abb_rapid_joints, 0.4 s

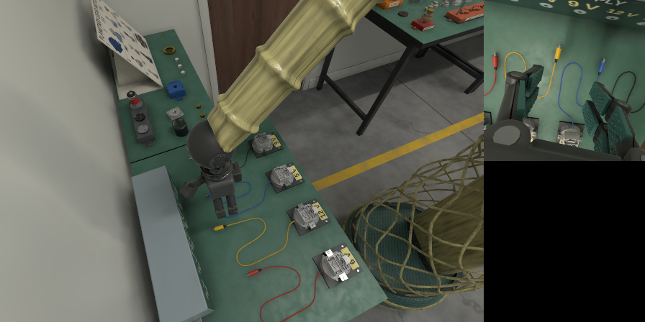R joints 119 -13 12 74 -6 -45 7, 870 24 149, -1 0 -100, 23 -97 0, 68. Torso joints 737. Camera 821 284 720, 0 -55 -84, -100 3 -2
MoveAbsJ [118.8,-12.6,11.6,73.7,-6.0,-44.9,7.4], vmax, fine, tool0;
g_MoveTo 67.8;
Set_torso [737.2];

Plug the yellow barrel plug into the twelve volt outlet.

MoveAbsJ [114.8,-14.3,11.6,67.8,-6.3,-46.3,7.2], vmax, fine, tool0;
